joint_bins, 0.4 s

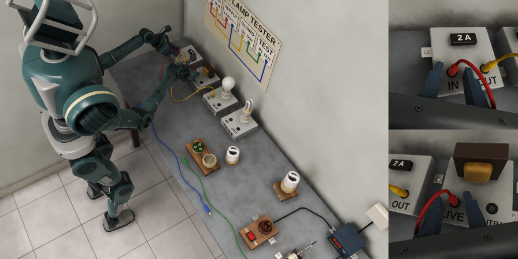R joints 32 -13 -29 59 -4 -47 13, 623 59 65, 68 27 -68, 37 -93 0, 32. L joints 20 1 6 79 18 -56 -28, 621 225 63, 71 -21 -68, -29 -96 -1, 32. Torso joints 481. Base. Camera -60 -966 1459, 31 44 -84, 86 -52 4

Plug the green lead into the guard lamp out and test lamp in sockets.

120 133 127 148 129 117 126 74 124 128 128 139 128 123 130 74 128 128 128 128
